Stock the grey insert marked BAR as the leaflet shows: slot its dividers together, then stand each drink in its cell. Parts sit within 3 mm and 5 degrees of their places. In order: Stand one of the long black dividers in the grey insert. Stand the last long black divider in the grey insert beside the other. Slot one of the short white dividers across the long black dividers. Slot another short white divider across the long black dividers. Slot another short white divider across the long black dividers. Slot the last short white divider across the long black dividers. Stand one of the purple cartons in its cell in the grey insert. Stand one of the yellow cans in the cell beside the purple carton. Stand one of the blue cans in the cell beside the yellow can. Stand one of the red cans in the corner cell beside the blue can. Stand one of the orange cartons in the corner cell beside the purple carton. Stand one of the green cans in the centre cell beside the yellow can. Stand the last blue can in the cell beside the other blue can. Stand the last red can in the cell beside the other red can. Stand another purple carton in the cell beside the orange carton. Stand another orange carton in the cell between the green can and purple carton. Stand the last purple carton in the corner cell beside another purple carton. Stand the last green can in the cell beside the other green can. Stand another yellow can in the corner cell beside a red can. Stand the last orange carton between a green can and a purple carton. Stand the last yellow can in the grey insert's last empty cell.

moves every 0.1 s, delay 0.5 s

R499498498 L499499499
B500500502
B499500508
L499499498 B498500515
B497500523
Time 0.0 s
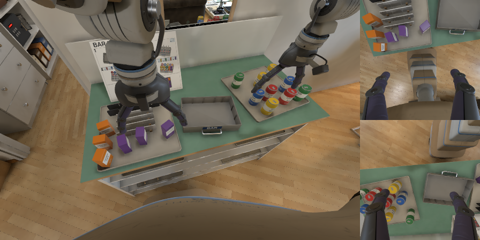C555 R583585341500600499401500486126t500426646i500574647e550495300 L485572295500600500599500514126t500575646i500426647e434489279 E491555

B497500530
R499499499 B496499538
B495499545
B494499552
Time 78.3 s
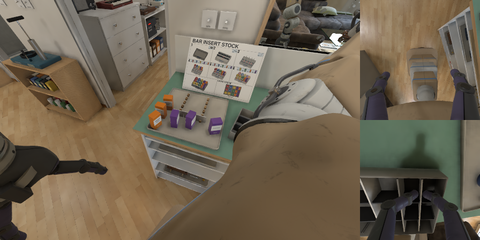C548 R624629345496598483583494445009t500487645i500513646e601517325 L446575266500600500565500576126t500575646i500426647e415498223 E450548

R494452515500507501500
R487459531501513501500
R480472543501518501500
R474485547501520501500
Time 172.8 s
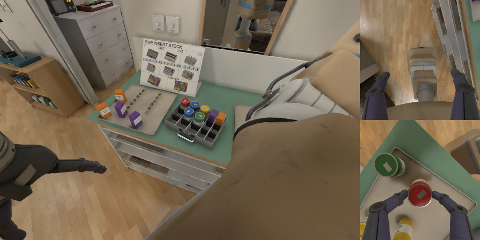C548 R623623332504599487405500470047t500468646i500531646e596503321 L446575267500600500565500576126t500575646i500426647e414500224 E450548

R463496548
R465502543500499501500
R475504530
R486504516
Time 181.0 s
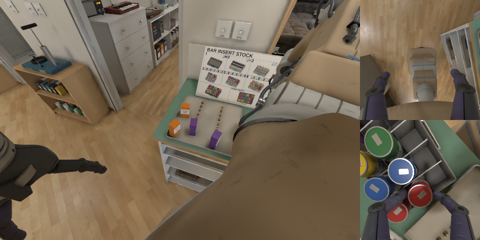C548 R601631357504599489405500467055t500464646i500535646e588512335 L446575267500600500565500576126t500575646i500426647e414500224 E450548

R493474503501502500500
R484469507501504500500t500505500i500495500
R470472515501507501500t500502500
R457481521502510501500t500506499i500491499
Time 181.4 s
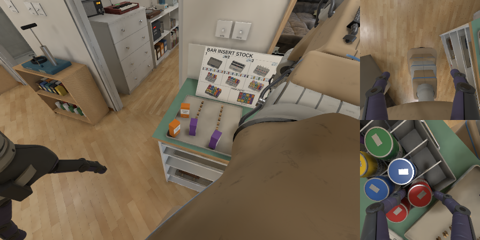C548 R601629357504599489405500467060t500461646i500538646e588511335 L446575267500600500565500576126t500575646i500426647e414500224 E450548

R448489523502511501500t500503500i500496500e486501511
R443495521502511501500t500508499i500490498
R438498515502511501500t500498501i500503501
R433498509503512501500
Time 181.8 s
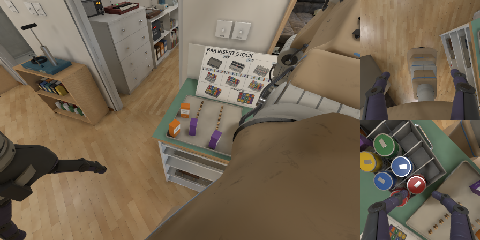C548 R593618362503599491404501473050t500467646i500533647e585503332 L446575267500600500565500576126t500575646i500426647e414500224 E450548

R433498501503512501500i500506501e481509516
R433498495503511501500t500498500e475507516
R432498489503511501500e470505516
R437498484503511501500e467502514
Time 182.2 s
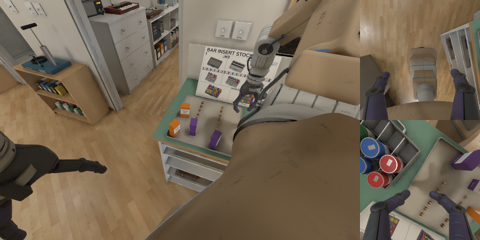C548 R569616371501600493401501490037t500472646i500526646e579504337 L446575267500600500565500576126t500575646i500426647e414500224 E450548

R444501481502511501500e465501512
R453504480502509501500
R468506485501506501500
R483506491501504502500
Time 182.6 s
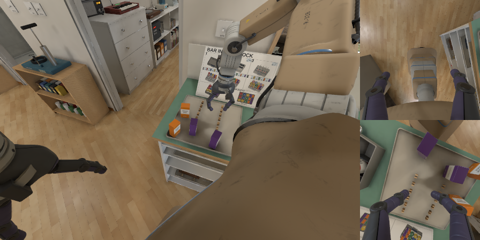C548 R540616370501600497400501507047t500468646i500531647e569506344 L446575267500600500565500576126t500575646i500426647e414499224 E450548

R493504496
hold
hold
hold
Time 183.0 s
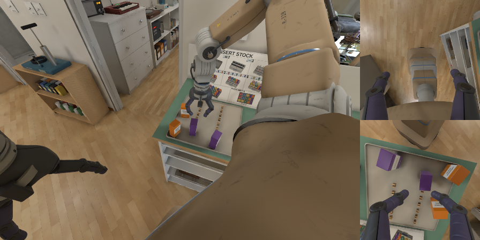C548 R520619363502600500402502520047t500468646i500532647e555507348 L446575267500600500565500576126t500575646i500426647e415500224 E450548

hold
hold
hold
R501506499
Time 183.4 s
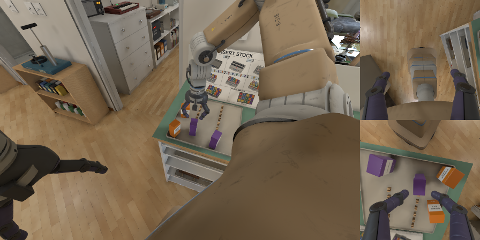C548 R518620362500600500402500522047t500468646i500532647e553508349 L446575267500600500565500576126t500575646i500426647e415500224 E450548

R502514499
R502518499
R501517499
R500513498
R500508498t500506500i500494500
Rt500512500i500488500
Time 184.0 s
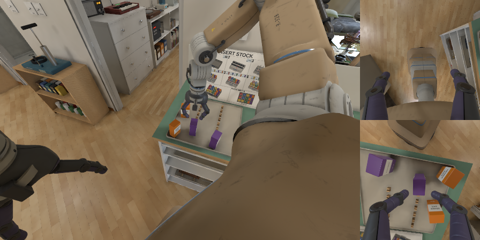C548 R518622363500600500402500522047t500468646i500532647e553510350 L446575267500600500565500576126t500575646i500426647e415500224 E450548

R500499499500500500500t500509500i500491500
Rt500504499i500494499
Rt500506498i500491497
Rt500508497i500487496
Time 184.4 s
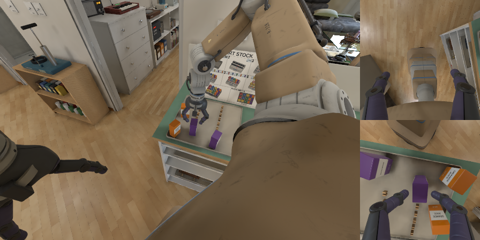C548 R519630362500600500402500522047t500468646i500532647e551515352 L446575267500600500565500576126t500575646i500426647e415500224 E450548

R501497498i500488496
R501490498t500510497i500487496
R500479498
R500462499
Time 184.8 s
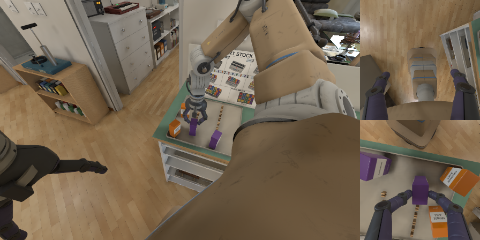C548 R519630363500600500402500522030t500476646i500523646e550515352 L446575267500600500565500576126t500575646i500426647e415500224 E450548

R504450501
R518449508500501499500
R534455516500503499500e530480481
R548468522499505499500e533488482
R558481523499505498500
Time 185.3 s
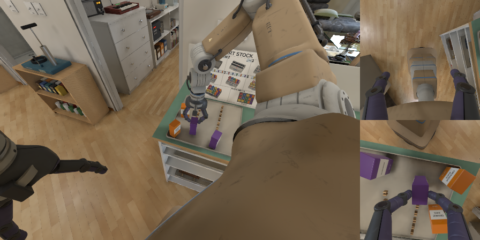C548 R519624362500600500402500522029t500477646i500523646e554509349 L446575267500600500565500576126t500575646i500426647e415500224 E450548

R567490520500505498500
R573495515500505498500
R581497509500505498500e527499482
R584497502500504498500e522496480
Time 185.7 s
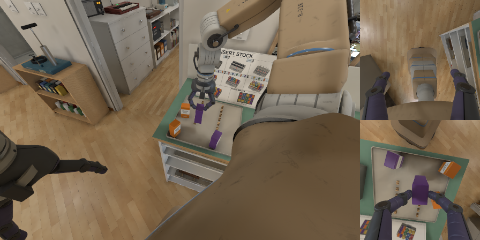C548 R529605368500600500403500525029t500477646i500523646e568501341 L446575267500600500565500576126t500575646i500426647e415500224 E450548

R585497492500504498500e520496480
R585498484501505497500e519496479
R583497476501505497500
R577497469500505498500
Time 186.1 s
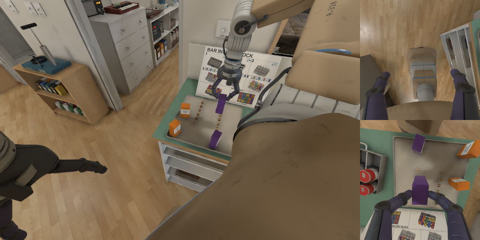C548 R558601376500600499405501532029t500477646i500523646e583501333 L446575267500600500565500576126t500575646i500426647e414500224 E450548

R570497464500505498500
R563498459500505498500
R555498456499505498500
R546497455499505498500
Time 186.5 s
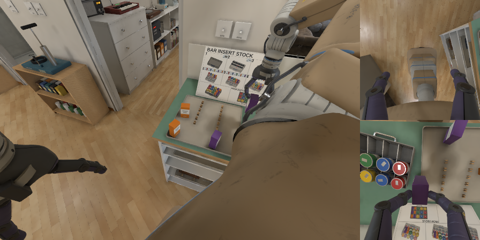C548 R595601372502600499408502538029t500477646i500523646e592499322 L446575267500600500565500576126t500575646i500426647e414500224 E450548

R539497455500505498500
R533498456500504499500
R527501459499504499500
R520504466499504499500
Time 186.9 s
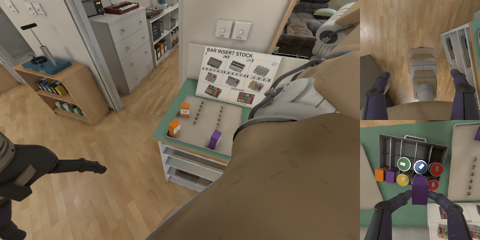C548 R624601356503600499411503545029t500477646i500523646e598499312 L446575267500600500565500576126t500575646i500426647e414500224 E450548

R513506477499503499500
R507507487
R503504494500501499500
hold
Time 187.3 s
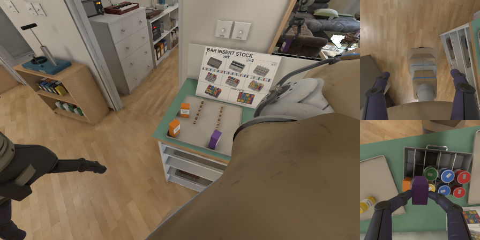C548 R640601337504600498414505551029t500477646i500523646e603499302 L446575267500600500565500576126t500575646i500426647e414500224 E450548

hold
hold
hold
hold
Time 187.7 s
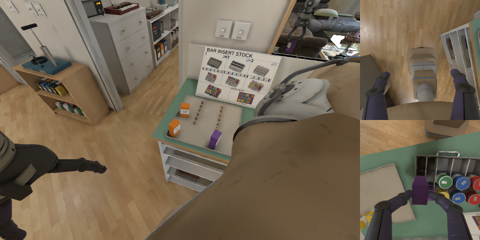C548 R645605329505600497416506554029t500477646i500523646e605501299 L446575267500600500565500576126t500575646i500426647e414500225 E450548

hold
hold
hold
R499504499500500501500
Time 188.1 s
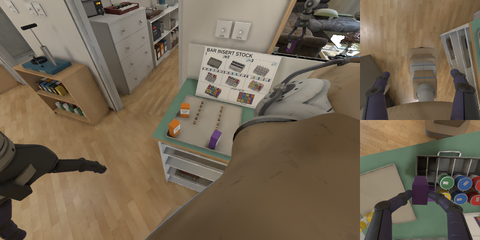C548 R645605329505600497416506554029t500477646i500523646e605501299 L446575267500600500565500576126t500575646i500426647e414500224 E450548

R499510500
R500515499
R500518499501500500500
R500517499
R500514498
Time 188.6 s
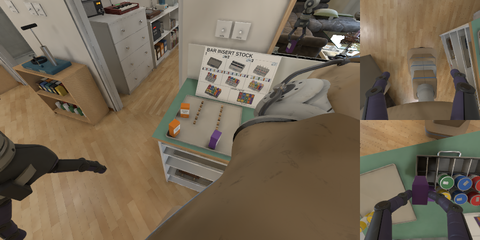C548 R645606329505600497416506554029t500477646i500523646e605501300 L446575267500600500565500576126t500575646i500426647e414500225 E450548

R499511498
R499508499
R500508499
R500508499
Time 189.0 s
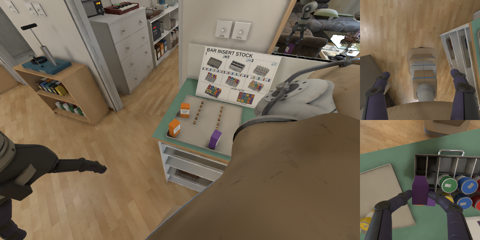C548 R645614329504600497416505554029t500477646i500523646e607507300 L446575267500600500565500576126t500575646i500426647e414500224 E450548

R500510499
R500511498
R500512498
R500513498
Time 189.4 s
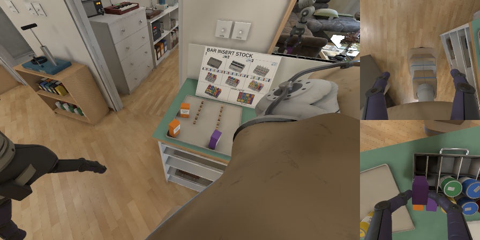C548 R645619329504600497416505554029t500477646i500523646e609510301 L446575267500600500565500576126t500575646i500426647e414500224 E450548

R500511499
R500507499
R500502499
hold
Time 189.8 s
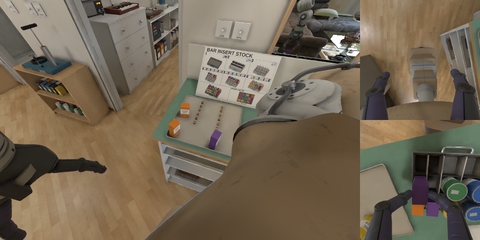C548 R645625329504600497416505554029t500477646i500523646e610514302 L446575267500600500565500576126t500575646i500426647e414500224 E450548

hold
hold
hold
hold
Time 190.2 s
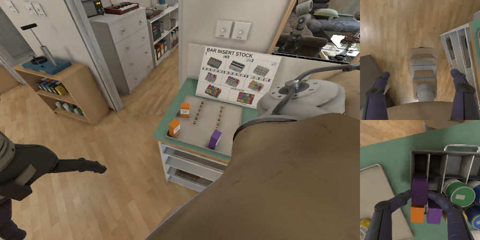C548 R645629329504600497416505554029t500477646i500523646e611517303 L446575267500600500565500576126t500575646i500426647e414500224 E450548

hold
R500501498
R500504498500501501500t500507498i500490497
Rt500502499i500497499
Rt500499500i500501500
Rt500497500i500503500
Rt500496500i500504500
